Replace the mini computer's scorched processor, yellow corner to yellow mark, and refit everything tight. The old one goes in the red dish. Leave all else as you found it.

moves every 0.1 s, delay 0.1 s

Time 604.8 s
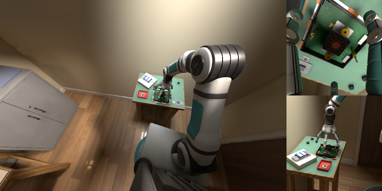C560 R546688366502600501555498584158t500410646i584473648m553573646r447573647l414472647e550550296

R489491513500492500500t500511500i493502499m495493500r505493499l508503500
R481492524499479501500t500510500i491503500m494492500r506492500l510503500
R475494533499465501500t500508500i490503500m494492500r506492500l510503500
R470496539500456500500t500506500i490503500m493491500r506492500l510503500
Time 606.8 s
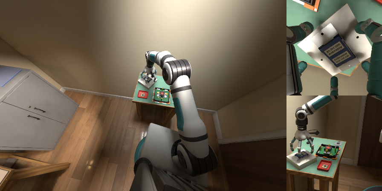C560 R514689406500600500425500566122t500431646i565479646m540556647r459556646l435479647e535580318

R500516498
R500511499
hold
hold
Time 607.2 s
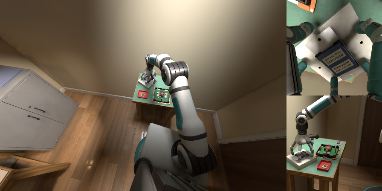C560 R514696406499600500425500566122t500431646i565479646m541556647r459556646l435479647e535583319

R501499498
R501499498t500507500i496501500m498498500r502497500l503501500
Rt500510500i493502500m496495500r505494500l507502500
Rt500513500i490503500m494493500r506491500l510503500
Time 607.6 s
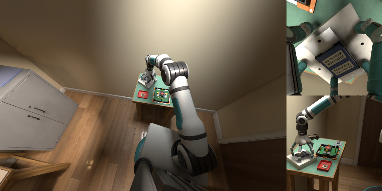C560 R514696406499600500425500566121t500432646i565479646m540555647r460555646l435479647e535584319

Rt500508500i489504500m494491500r507491500l511504500
Ri489504500m494491500r507490500l511504500
Rt500491500i489504500m501501500r500501500l511504500
Ri489504500l511504500
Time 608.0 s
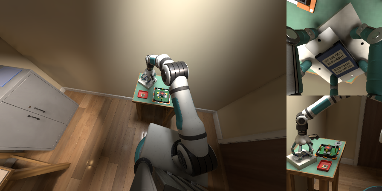C560 R514696406499600500425500566102t500443647i553483646m536548647r465547646l447483647e535584319

Ri489504500l511503500
Ri489503500l512503500
Ri489503500l512503500
Ri489503500l511504500
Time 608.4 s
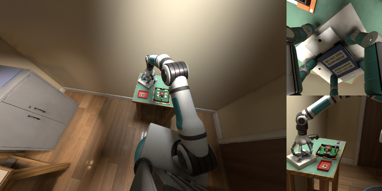C560 R514696406499600500425500566111t500434647i540487646m538550647r464549646l459487647e535584319

Ri489504500l511504500
Rt500505500i497501498m497497499r503496500l503501498
Rt500509500i493502496m494493499r506492500l508502496
Rt500512500i488503494m491489499r509488499l512503494
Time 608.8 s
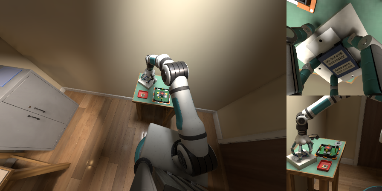C560 R514696406499600500425500566111t500434647i535489648m538551647r464549646l465489648e535583319

hold
hold
Rl512503496
Rr508494499
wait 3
R501494499
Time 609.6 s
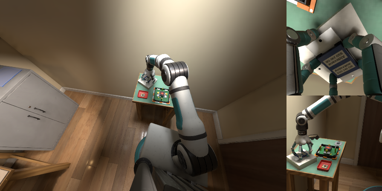C560 R514696406499600500425500566097t500444647i535490646m536545646r465543646l465489646e535584319

R501490498i488502496m492495500
R503486495500501500500r509495499
R507485489500503500500
R513486481500510500500m491495499
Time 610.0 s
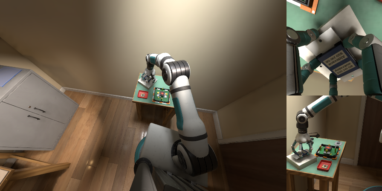C560 R515693405499600500426500567097t500444647i535489646m536545647r465543646l465489646e535581318

R519490473500517500500
R523492467500522500500l512502496
R525493463500526500500
R526494462500528500500
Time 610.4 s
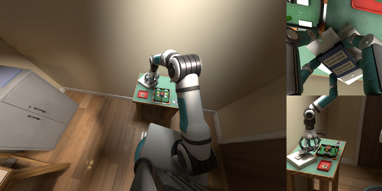C560 R523689394499600500445499584097t500444647i535489646m536545647r466543646l465489646e539569312

R525494463500528500500m491496499
R525494463499527500500
R525494463499527500500
R525495463500527500500
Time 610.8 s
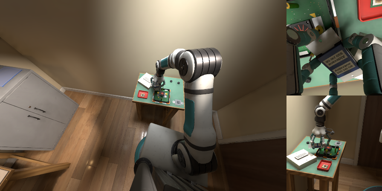C560 R533687378499600500484500599097t500444647i535489646m536545647r465543646l465489646e544557304

R524495465500525500500
R521498469499518500500i487501496
R517502476499511500500
R510507485500505500500
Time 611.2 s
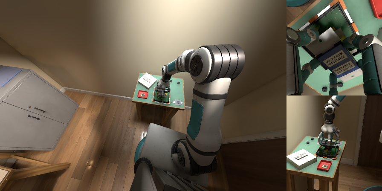C560 R543686365499600500516500599097t500444647i535489646m536545647r465543646l465489646e549549296

R504508493500502500500
R501506497
Rm490496499
Rr510496499
